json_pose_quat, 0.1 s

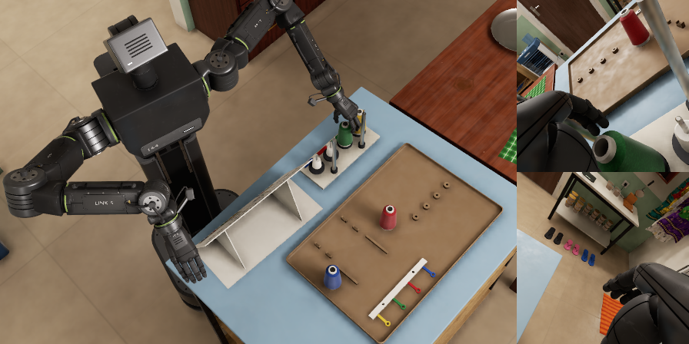R 534 -117 470, 0 0 -100, 100 0 0, 81, tips 13 -10 103, 18 89 104, 3 90 105, -11 90 102, -24 88 86. L 202 559 130, 0 0 -100, -93 -37 0, 56, tips 12 -5 105, 20 -73 105, 5 -73 105, -8 -34 54, -18 -33 49. Base. Camera 1179 -143 1763, -51 18 -84, 49 86 -11
{"right": {"position": [0.534, -0.117, 0.470], "rotation": [0.000, 0.708, 0.707, -0.001], "gripper": 0.081, "thumb": [0.013, -0.010, 0.103], "index": [0.018, 0.089, 0.104], "middle": [0.003, 0.090, 0.105], "ring": [-0.011, 0.090, 0.102], "little": [-0.024, 0.088, 0.086]}, "left": {"position": [0.202, 0.559, 0.130], "rotation": [0.000, 0.828, -0.561, 0.003], "gripper": 0.056, "thumb": [0.012, -0.005, 0.105], "index": [0.020, -0.073, 0.105], "middle": [0.005, -0.073, 0.105], "ring": [-0.008, -0.034, 0.054], "little": [-0.018, -0.033, 0.049]}, "base": [0.000, 0.000, 0.000]}

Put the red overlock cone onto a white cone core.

{"right": {"position": [0.534, -0.118, 0.470]}, "left": {"position": [0.210, 0.552, 0.180], "middle": [0.006, -0.074, 0.105], "ring": [-0.008, -0.034, 0.055], "little": [-0.018, -0.033, 0.050]}}
